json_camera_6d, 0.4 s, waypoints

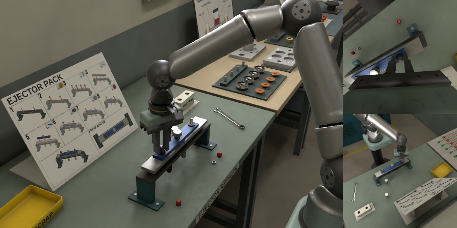R -28 94 1145, -1 86 51, -83 27 -49, 20. Camera 795, 1 -86 -50
{"arm": {"position": [-0.028, 0.094, 1.145], "rotation": [0.559, 0.426, -0.711, -0.829, 0.273, -0.488], "gripper": 0.020}}

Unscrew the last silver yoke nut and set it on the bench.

{"arm": {"position": [-0.028, 0.094, 1.144], "rotation": [0.035, 0.506, -0.862, -0.999, 0.007, -0.036], "gripper": 0.020}}
